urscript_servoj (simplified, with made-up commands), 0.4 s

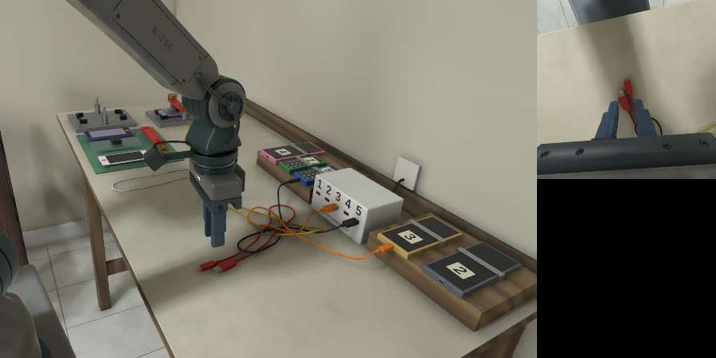R joints 34 4 35 130 -4 45 -163, 404 2 890, 2 -1 -100, 22 98 0, 22. Torso joints 401. Base. Camera 92 -486 1278, 58 68 -44, 78 -62 8
servoj([0.5870, 0.0738, 0.6181, 2.2759, -0.0721, 0.7862, -2.8435])
rq_move(204)
set_torso([0.401])
set_base([0.000, 0.000, 0.0000])

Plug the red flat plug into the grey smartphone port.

servoj([0.5874, 0.0555, 0.6314, 2.2972, -0.0561, 0.7863, -2.9742])
set_base([0.000, 0.000, -0.0001])
